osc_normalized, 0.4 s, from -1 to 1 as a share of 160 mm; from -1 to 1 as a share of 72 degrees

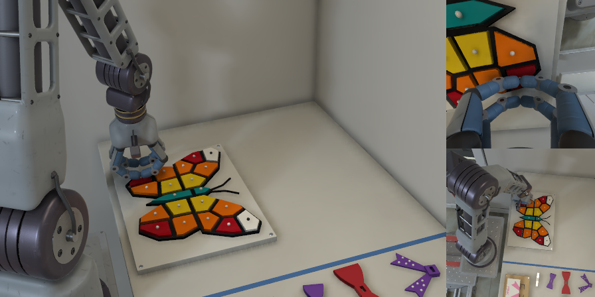R 507 321 824, 2 17 -99, -99 10 0, 0, tips 18 -9 131, 18 7 131, -18 6 131, -18 -8 131. Base. Camera 412 -665 1468, 23 82 -52, 95 -30 -5

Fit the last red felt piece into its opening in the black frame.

[0.000, 0.000, 0.000, 0.000, 0.000, 0.000, 0.79, 0.000, -0.042, -0.003, 0.000, 0.043, -0.001, 0.000, 0.053, 0.002, 0.000, -0.040, 0.001, 0.000, 0.000, 0.000]
